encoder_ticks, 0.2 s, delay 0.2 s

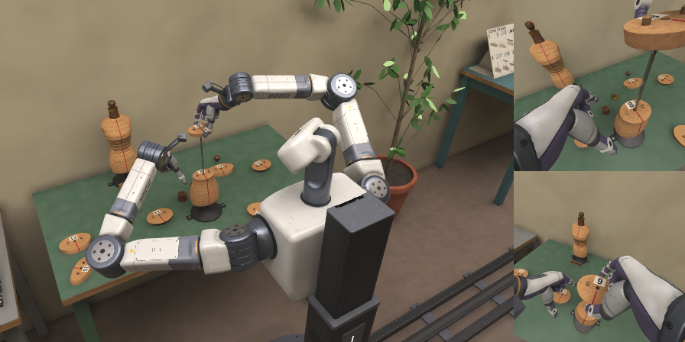R joints 129 14 -95 89 94 -66 89, 538 109 1153, 2 42 -91, 100 0 2, 40, tips 15 9 124, 15 84 125, 6 45 62, -10 43 56, -22 42 51. L joints 74 62 -51 114 82 -72 55, 540 202 1002, -3 -45 -89, -100 6 0, 65, tips 15 8 124, 15 -99 126, 6 -44 74, -10 -40 66, -22 -39 59. Torso joints 568. Base. Camera -626 592 1889, 69 -42 -59, -51 -86 1
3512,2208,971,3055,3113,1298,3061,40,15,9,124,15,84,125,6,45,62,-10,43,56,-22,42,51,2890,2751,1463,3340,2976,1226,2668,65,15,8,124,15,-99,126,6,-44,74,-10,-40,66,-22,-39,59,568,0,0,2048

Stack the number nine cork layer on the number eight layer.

3508,2206,965,3067,3101,1302,3080,25,16,25,123,16,69,124,6,45,63,-11,42,57,-22,42,50,2890,2751,1463,3341,2976,1226,2669,65,15,9,124,15,-102,125,6,-44,74,-10,-40,65,-21,-39,59,568,0,0,2048
